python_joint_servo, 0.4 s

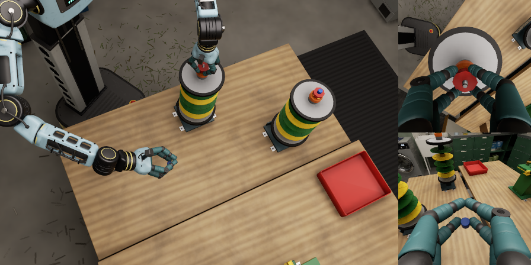R joints 50 52 -62 71 127 -30 22, 662 -248 362, 65 62 -44, 69 -72 0, 0, tips 19 -6 130, 19 7 130, -19 15 131, -19 -13 131. L joints 83 18 -79 69 81 -96 -119, 560 81 422, 0 1 -100, 98 20 0, 15, tips 21 13 129, 19 -18 131, -19 -11 129, -19 16 130. Torso joints 875. Base. Camera 868 -558 1589, -14 34 -93, 82 57 8
right.servo_j([0.877, 0.905, -1.080, 1.240, 2.224, -0.528, 0.385])
right.gripper.move(0.000)
right.move_thumb(0.019, -0.006, 0.130)
right.move_index(0.019, 0.007, 0.130)
right.move_middle(-0.019, 0.015, 0.131)
right.move_ring(-0.019, -0.013, 0.131)
left.servo_j([1.454, 0.316, -1.381, 1.200, 1.405, -1.673, -2.071])
left.gripper.move(0.015)
left.move_thumb(0.021, 0.013, 0.129)
left.move_index(0.019, -0.018, 0.131)
left.move_middle(-0.019, -0.011, 0.129)
left.move_ring(-0.019, 0.016, 0.130)
torso.move(0.875)
base.move(0.000, 0.000, 0.000)

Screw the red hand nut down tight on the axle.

right.servo_j([0.924, 0.873, -1.099, 1.310, 2.184, -0.620, 0.406])
right.move_thumb(0.019, -0.005, 0.130)
right.move_index(0.019, 0.004, 0.129)
right.move_middle(-0.019, 0.008, 0.129)
right.move_ring(-0.019, -0.007, 0.129)
left.servo_j([1.489, 0.318, -1.359, 1.202, 1.424, -1.715, -2.087])
left.gripper.move(0.034)
left.move_thumb(0.020, 0.026, 0.131)
left.move_index(0.019, -0.026, 0.132)
left.move_middle(-0.019, -0.026, 0.131)
left.move_ring(-0.019, 0.026, 0.131)
